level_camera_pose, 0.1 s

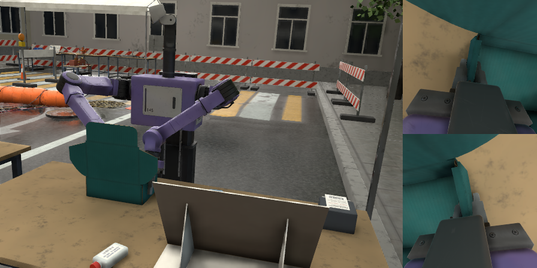R -396 587 1333, -8 94 -33, -97 1 24, 14. L -180 571 1276, -8 94 -33, -97 0 24, 15. Base. Camera 1388, 1 25 97, 100 -6 0
R401647583492594467403501524014 L455643569492594467403500524015 B500500500

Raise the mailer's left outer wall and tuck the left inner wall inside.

R400652583491593464403500525012 L455647569491593465403499524008
